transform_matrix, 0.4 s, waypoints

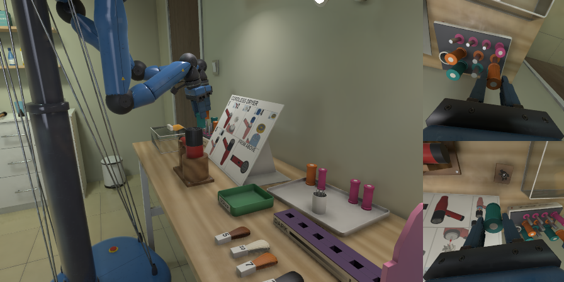R 405 -239 191, 22 -2 -98, 18 98 2, 39. L 631 -27 177, 13 -4 -99, 28 96 0, 31. Base. Camera -333 -1108 377, 65 71 -26, 73 -68 -3
right matrix: -0.960 0.175 0.216 0.405 0.174 0.984 -0.023 -0.239 -0.217 0.015 -0.976 0.191; gripper: 0.039
left matrix: -0.953 0.275 0.127 0.631 0.273 0.961 -0.037 -0.027 -0.133 0.000 -0.991 0.177; gripper: 0.031
base: 0.000 0.000 0.000

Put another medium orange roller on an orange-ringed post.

right matrix: -0.960 0.175 0.217 0.404 0.174 0.984 -0.023 -0.239 -0.217 0.016 -0.976 0.192; gripper: 0.036
left matrix: -0.952 0.274 0.133 0.630 0.272 0.962 -0.038 -0.025 -0.138 0.000 -0.990 0.166; gripper: 0.027
